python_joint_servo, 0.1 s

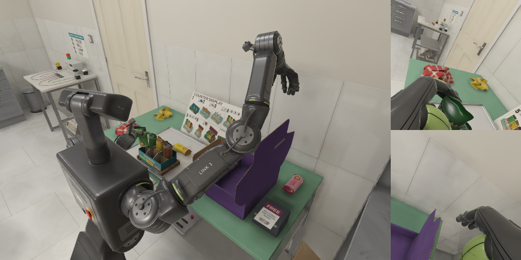R joints 121 22 -67 42 -116 102 -155, 601 -258 1381, 0 0 -100, 98 -19 0, 96, tips 15 -12 123, 21 106 124, 4 106 125, -13 107 122, -28 104 102. L joints -9 26 6 143 -24 -86 116, 414 393 1030, 89 5 -45, 4 -100 -2, 40, tips 16 -18 124, 23 -71 125, 6 -75 125, -10 -44 57, -22 -42 51. Torso joints 452. Base. Camera -162 -596 1732, 60 60 -54, 70 -72 -2
right.servo_j([2.114, 0.387, -1.162, 0.737, -2.022, 1.780, -2.707])
right.gripper.move(0.096)
right.move_thumb(0.015, -0.012, 0.123)
right.move_index(0.021, 0.106, 0.124)
right.move_middle(0.004, 0.106, 0.125)
right.move_ring(-0.013, 0.107, 0.122)
right.move_little(-0.028, 0.104, 0.102)
left.servo_j([-0.151, 0.451, 0.097, 2.500, -0.412, -1.503, 2.032])
left.gripper.move(0.040)
left.move_thumb(0.016, -0.018, 0.124)
left.move_index(0.023, -0.071, 0.125)
left.move_middle(0.006, -0.075, 0.125)
left.move_ring(-0.010, -0.044, 0.057)
left.move_little(-0.022, -0.042, 0.051)
torso.move(0.452)
base.move(0.000, 0.000, 0.000)

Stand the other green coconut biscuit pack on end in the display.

left.servo_j([-0.124, 0.451, 0.074, 2.480, -0.417, -1.528, 2.011])
left.gripper.move(0.025)
left.move_thumb(0.014, -0.047, 0.116)
left.move_index(0.022, -0.062, 0.123)
left.move_middle(0.006, -0.062, 0.121)
left.move_ring(-0.010, -0.043, 0.056)
left.move_little(-0.021, -0.042, 0.051)
